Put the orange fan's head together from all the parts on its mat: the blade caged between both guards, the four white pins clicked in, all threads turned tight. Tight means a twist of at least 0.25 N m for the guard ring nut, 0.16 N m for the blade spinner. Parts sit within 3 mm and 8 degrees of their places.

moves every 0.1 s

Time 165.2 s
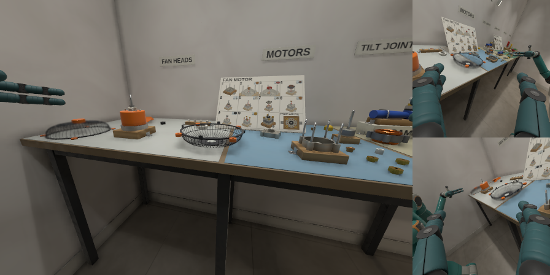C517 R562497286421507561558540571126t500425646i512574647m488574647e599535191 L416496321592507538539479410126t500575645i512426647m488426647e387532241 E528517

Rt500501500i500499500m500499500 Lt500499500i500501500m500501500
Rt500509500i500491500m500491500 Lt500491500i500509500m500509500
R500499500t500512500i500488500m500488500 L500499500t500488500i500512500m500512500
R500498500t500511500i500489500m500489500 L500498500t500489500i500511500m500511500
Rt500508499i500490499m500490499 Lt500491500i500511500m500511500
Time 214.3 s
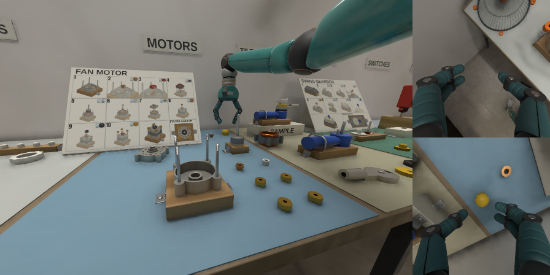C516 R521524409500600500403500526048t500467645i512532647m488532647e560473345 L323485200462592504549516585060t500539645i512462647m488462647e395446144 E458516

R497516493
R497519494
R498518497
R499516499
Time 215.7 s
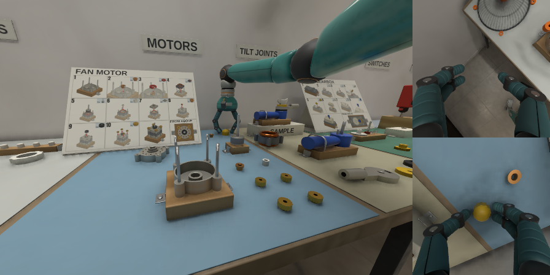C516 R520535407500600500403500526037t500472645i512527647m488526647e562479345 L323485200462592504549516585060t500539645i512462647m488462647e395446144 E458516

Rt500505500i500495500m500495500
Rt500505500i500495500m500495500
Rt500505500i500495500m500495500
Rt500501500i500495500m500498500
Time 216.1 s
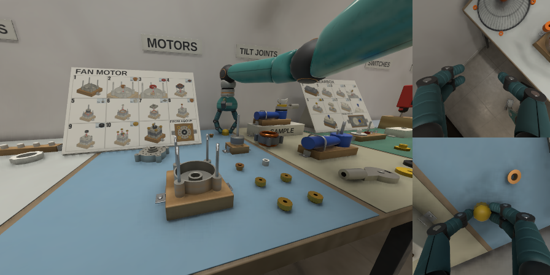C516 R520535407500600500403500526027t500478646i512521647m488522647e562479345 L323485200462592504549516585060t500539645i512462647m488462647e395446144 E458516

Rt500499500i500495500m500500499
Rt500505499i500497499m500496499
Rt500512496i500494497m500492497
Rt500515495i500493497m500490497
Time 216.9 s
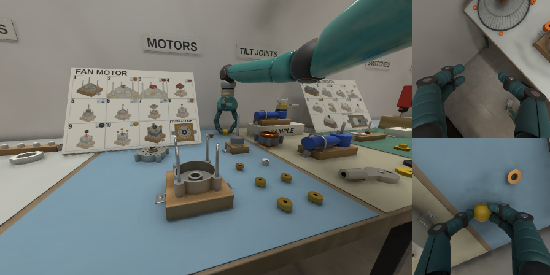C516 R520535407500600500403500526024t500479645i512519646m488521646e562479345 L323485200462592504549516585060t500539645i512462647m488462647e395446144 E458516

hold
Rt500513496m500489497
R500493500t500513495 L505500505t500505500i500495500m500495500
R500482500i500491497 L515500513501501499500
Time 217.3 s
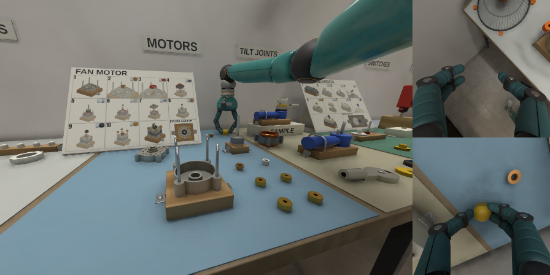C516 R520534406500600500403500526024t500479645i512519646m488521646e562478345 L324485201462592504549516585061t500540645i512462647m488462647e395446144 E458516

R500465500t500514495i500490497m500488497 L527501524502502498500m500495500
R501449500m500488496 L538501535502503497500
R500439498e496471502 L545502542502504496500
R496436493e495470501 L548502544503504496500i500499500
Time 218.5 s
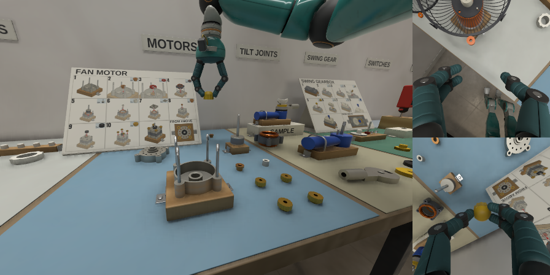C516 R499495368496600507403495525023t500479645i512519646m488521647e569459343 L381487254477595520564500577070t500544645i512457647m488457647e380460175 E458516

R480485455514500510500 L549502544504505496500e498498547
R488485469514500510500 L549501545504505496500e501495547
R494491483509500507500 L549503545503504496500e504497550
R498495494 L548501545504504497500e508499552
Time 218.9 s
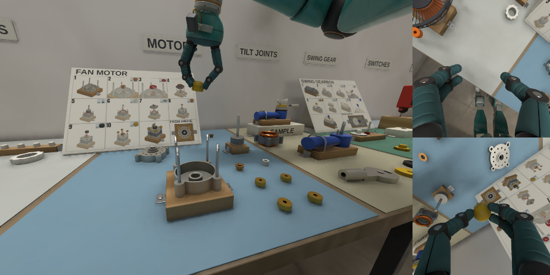C516 R493489355484595526405478523023t500479645i512519646m488521647e574455341 L402487273483595525568493573070t500544645i512457647m488457647e380458196 E458516

R499500499500500501500 L548503544504504497500e511503552
L549502544504504497500
R500500500 L548501544504504497500
L546501542504505497500
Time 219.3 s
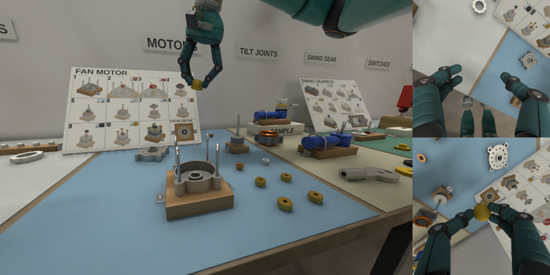C516 R493488354483595526405477523023t500479645i512519646m488521647e574455341 L422488293489594531572486568070t500544645i512457647m488457647e387459219 E458516

L539502535503504497500
L528501525503502498500
L516500515502501499500
L506500506
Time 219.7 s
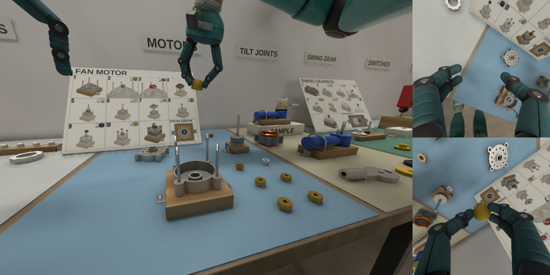C516 R493489354483595526405477523023t500479645i512519646m488521647e574455341 L435488305492594535574482565070t500544645i512457647m488457647e393459231 E458516

hold
hold
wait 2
B500501499
B501503498
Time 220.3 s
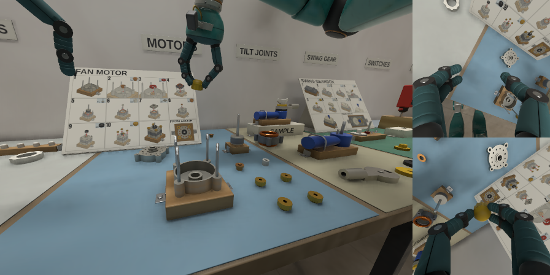C516 R493489354483595526405477523023t500479645i512519646m488521647e574455341 L435489305492593535574482564070t500544645i512457647m488457647e393459231 E458516

B502506496
B504510493
B505513490
B506517488
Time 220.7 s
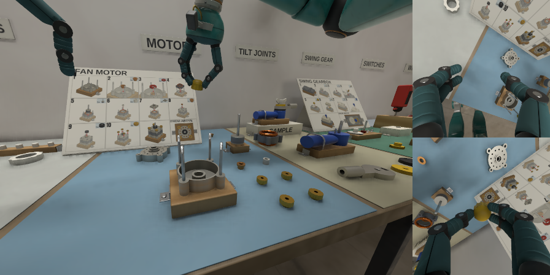C516 R493489354483595526405477523023t500479645i512519646m488521647e574455341 L435489305492593535574482564070t500544645i512457647m488457647e393459231 E458516

B507520486
B509522484
B510525482
B510527481
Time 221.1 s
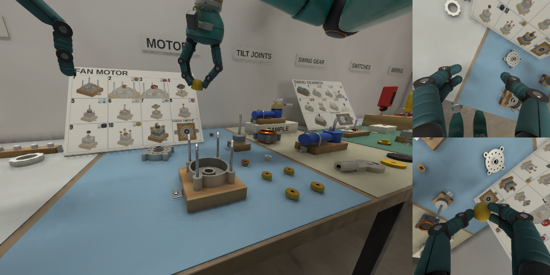C516 R493489354483595526405477523023t500479645i512519646m488521647e574455341 L435488305492593535574482564070t500544645i512457647m488457647e393459231 E458516

Ri500489497m500485495 B511530479
B512532477
B513534475
B514535474
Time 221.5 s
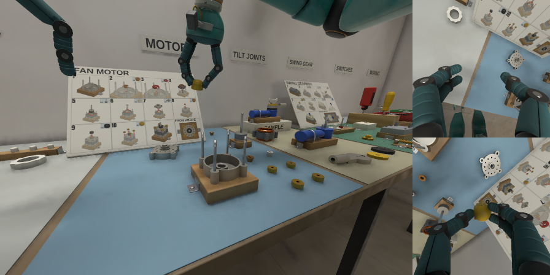C516 R493489354483595526405477523023t500479645i512519646m488521647e574455341 L435488305492593535574482564070t500544645i512457647m488457647e393459231 E458516

B515537474
B515538473
B515538472
B515539472
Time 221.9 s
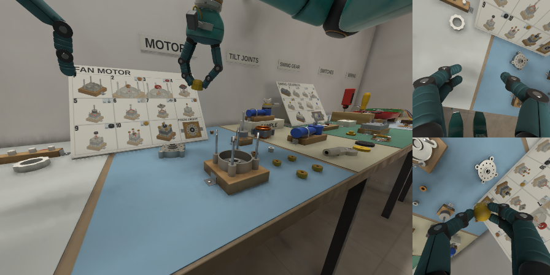C516 R493488354483595526405477523023t500479645i512519647m488521647e574455341 L435489305492593535574482564070t500544645i512457647m488457647e394459231 E458516

B515539472
B515539472
B515539471
B515539472
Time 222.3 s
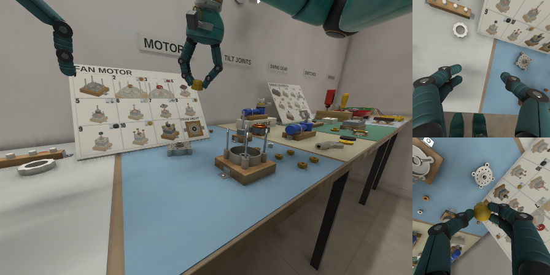C516 R493489354483595526405477523023t500479645i512519647m488521647e574455341 L435489305492593535574482564070t500544645i512457647m488457647e394459231 E458516

B515537473
B514536474
B513535475
B513533476
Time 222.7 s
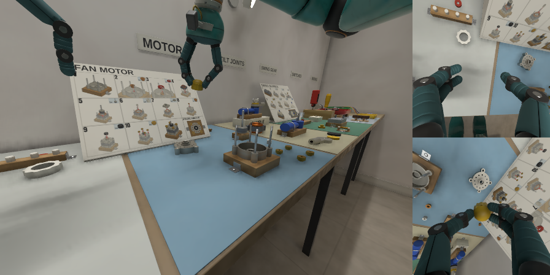C516 R493489354483595526405477523023t500479645i512519647m488521647e574455341 L435489305492593535574482564070t500544645i512457647m488457647e394459231 E458516

B512531478
B511528480
B510526481
B509524483
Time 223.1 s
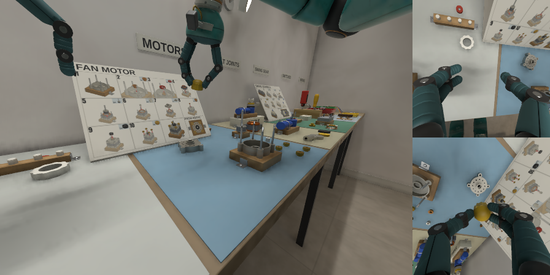C516 R493489354483595526405477523023t500479645i512519647m488521647e574455341 L435489305492593535574482564070t500544645i512457647m488457647e394459231 E458516

B508521485
B507518487
B505514489
B504511492
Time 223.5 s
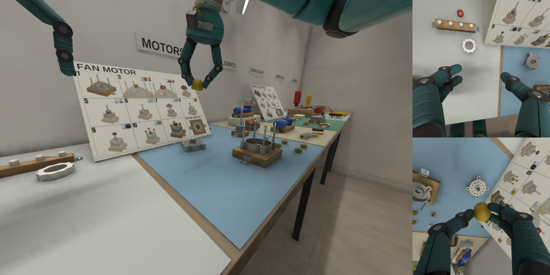C516 R493489354483595526405477523023t500479645i512519647m488521647e574455341 L435489305493593535574482564070t500544645i512457647m488457647e394459231 E458516

B503508494
B502505497
hold
hold
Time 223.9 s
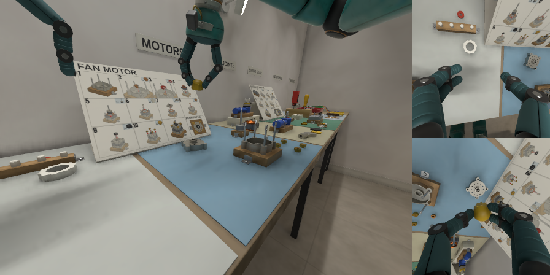C516 R493489354483595526405477523023t500479645i512519647m488521647e574455341 L435489305493593535574482564070t500544645i512457647m488457647e394459231 E458516

hold
hold
hold
L495508505497500499500
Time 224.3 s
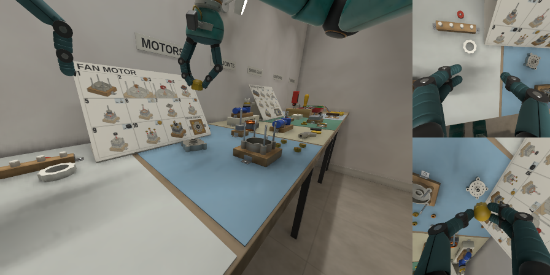C516 R493489354483595526405477523023t500479645i512519647m488521647e574455341 L435489305492593535574482564070t500544645i512457647m488457647e393459231 E458516

L490518511494500499500
L484529517490500498500
L480536522487500497500
L477543525485499497500
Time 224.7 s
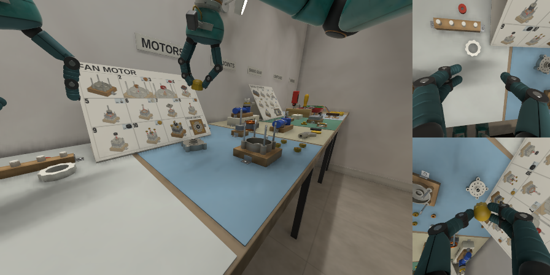C516 R493489354483595526405477523023t500479645i512519647m488521647e574455341 L429500311496598521574489566070t500544645i512457647m488457647e397463236 E458516

L477545525485500497500
L480545521488500498500
L484542516491500499500
L491533509495500500500
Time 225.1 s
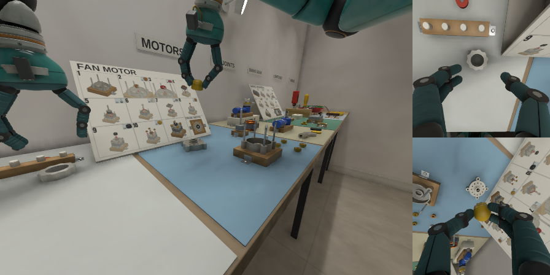C516 R493489354483595526405477523023t500479645i512519647m488521647e574455341 L420519320500600502573499568070t500544645i512457647m488457647e406470246 E458516

L496522504498500500500
L499511502
hold
hold
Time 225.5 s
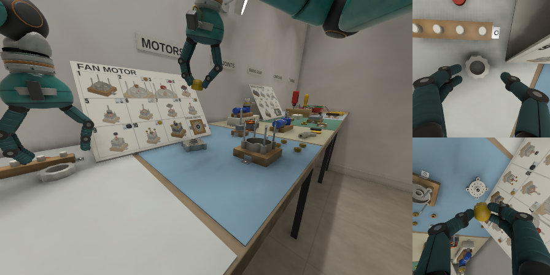C516 R493489354483595526405477523023t500479645i512519647m488521647e574455341 L419525321500600500573500568070t500544645i512457647m488457647e407472247 E458516

hold
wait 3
Rt500515495m500484494 L497505498
L495511496
L495515496
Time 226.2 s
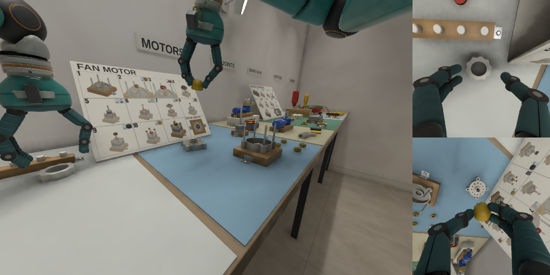C516 R493489354483595526405477523023t500479645i512519646m488520646e574455341 L418527320500600501573500568070t500544645i512457647m488457647e406474246 E458516

L498516498
L500516499
L500513500
L500508500
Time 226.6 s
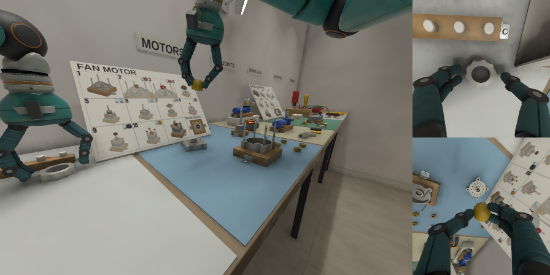C516 R493489354483595526405477523023t500479646i512519646m488520646e574455341 L418533320500600501573500568070t500544645i512457647m488457647e406477245 E458516

hold
hold
hold
Lt500495500i500505500m500505500
hold
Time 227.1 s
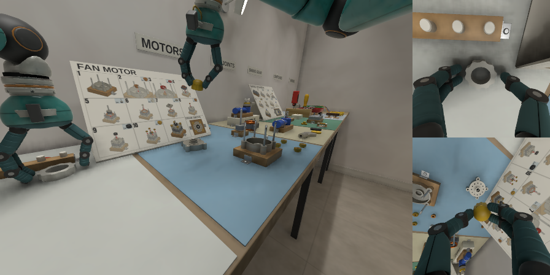C516 R493489354483595526405477523023t500479646i512519646m488520646e574455341 L418534320500600501573500568066t500542645i512459647m488459647e406477245 E458516

Lt500495500i500505500m500505500
Lt500495500i500505500m500505500
Lt500495500i500505500m500505500
Lt500495500i500505500m500505500
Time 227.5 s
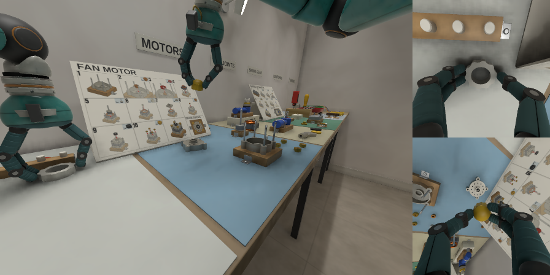C516 R493489354483595526405477523023t500479646i512519646m488520646e574455341 L418534320500600501573500568055t500536645i512465647m488465647e406477245 E458516

Lt500495500i500505500m500505500
Lt500495500i500505500m500505500
Lt500501500i500505500m500501500
Lt500497500i500502500m500502500
Lt500490498i500506499m500507499
Lt500483497i500510498m500511498
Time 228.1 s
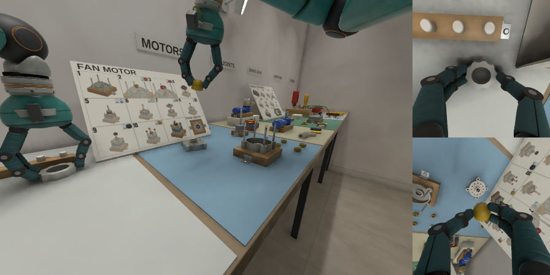C516 R493489354483595526405477523023t500479646i512519646m488520646e574455341 L418534320500600501573500568049t500534645i512468647m488467647e406477245 E458516

Lt500482495i500512497m500513497
Lt500482496i500514497m500514497
Lm500515497
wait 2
E508500
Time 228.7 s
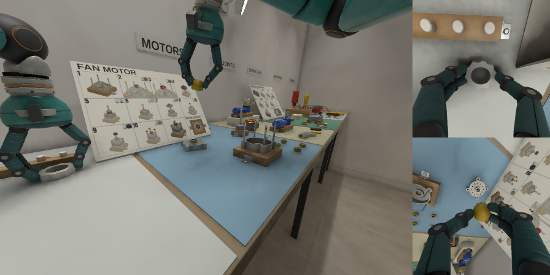C516 R493489354483595526405477523023t500479646i512519646m488520646e574455341 L418534320500600501573500568047t500532645i512468647m488468647e406477245 E458516

E530500
E562500
E596500
E623500
